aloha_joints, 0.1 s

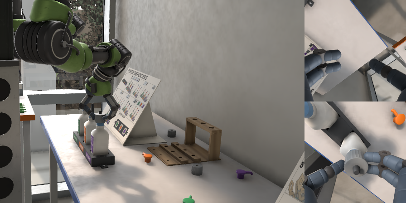R joints -21 -31 121 36 -94 81, 226 -104 149, 6 -4 -100, 51 -86 7, 27, tips 0 -23 129, 12 22 130, -12 21 130. L joints 18 -7 118 -42 -107 -102, 367 385 243, 0 0 -100, -34 94 0, 45, tips 0 32 130, 12 -31 131, -12 -31 131. Torso joints 817. Base. Camera -479 -1051 464, 69 69 -20, 71 -70 5
[0.307, -0.122, 2.051, -0.735, -1.870, -1.779, 0.36, 0.000, 0.032, 0.130, 0.012, -0.031, 0.131, -0.012, -0.031, 0.131, -0.372, -0.545, 2.105, 0.627, -1.635, 1.412, 0.22, 0.000, -0.023, 0.129, 0.012, 0.022, 0.130, -0.012, 0.021, 0.130, 0.817, 0.000, 0.000, 0.000]

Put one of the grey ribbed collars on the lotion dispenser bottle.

[0.307, -0.122, 2.051, -0.735, -1.870, -1.779, 0.36, 0.000, 0.032, 0.129, 0.012, -0.031, 0.130, -0.012, -0.031, 0.130, -0.367, -0.541, 2.075, 0.629, -1.614, 1.390, 0.10, 0.000, -0.012, 0.124, 0.012, 0.012, 0.126, -0.012, 0.011, 0.125, 0.817, 0.000, 0.000, 0.000]
